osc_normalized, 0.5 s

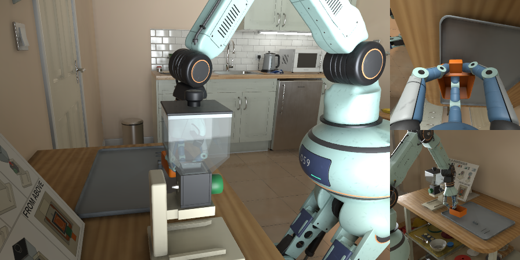R 476 42 75, 2 -17 -99, 91 -40 9, 13, tips 0 -18 146, 18 11 146, -4 3 145. Base. Camera 598 689 361, -22 -93 -28, -97 22 1

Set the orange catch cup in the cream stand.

[-0.455, 0.471, 0.021, 0.050, 0.020, 0.895, 1.00, 0.000, 0.007, -0.004, -0.006, -0.003, -0.013, 0.007, -0.006, -0.010, 0.000, 0.000, 0.000]
